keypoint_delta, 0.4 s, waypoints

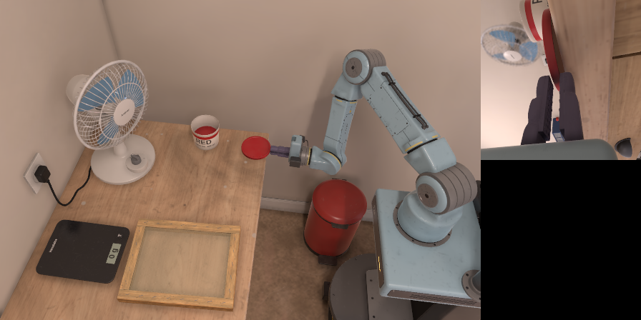R 118 1061 889, -98 0 19, 0 100 1, 9. Base. Camera 1945, 0 78 63, 100 0 0

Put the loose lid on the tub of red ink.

R499484500499508500499491500 B500500500
